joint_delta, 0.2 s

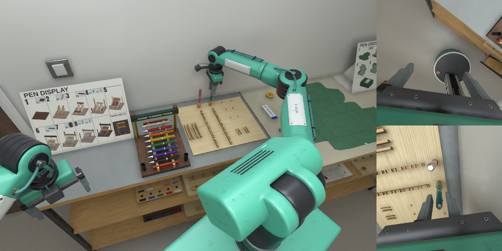R joints 102 53 -112 63 102 -82 -60, 693 -524 123, 0 0 -100, 93 -37 0, 28. L joints 121 62 -91 122 -63 105 -116, 426 282 330, 0 0 -100, 0 -100 0, 110. Torso joints 590. Camera 45 201 915, 50 -44 -75, -63 -78 4

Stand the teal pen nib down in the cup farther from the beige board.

R500500500499500500499481
